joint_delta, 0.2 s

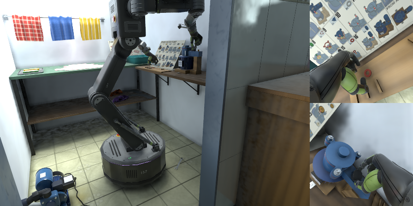R joints 90 18 -101 87 59 -54 56, 563 20 958, 1 0 -100, 90 44 1, 16, tips 16 24 124, 22 66 126, 6 45 63, -10 43 56, -22 42 51. L joints 28 87 -71 103 26 -24 71, 381 478 792, -1 1 -100, -99 -15 0, 23, tips 16 -21 106, 17 -73 107, 6 -44 74, -10 -41 66, -21 -39 60. Torso joints 457. Base. Camera -315 -1296 1027, 35 88 -32, 93 -38 -3

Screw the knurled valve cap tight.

R500497500502498498506485t508531489i499470487m500500501r500500500l500500500 L500500500499500502500500t500500500i500500500m500500500r500500500l500500500 B500500500
